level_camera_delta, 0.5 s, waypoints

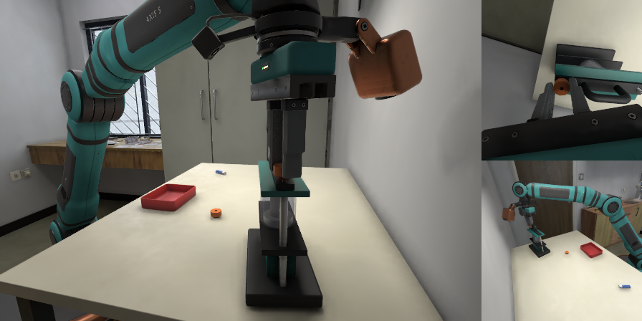R 50 67 284, 0 100 0, -28 0 96, 25. Camera 1090, 0 22 98, 100 2 0

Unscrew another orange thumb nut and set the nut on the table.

R500498500501350500491
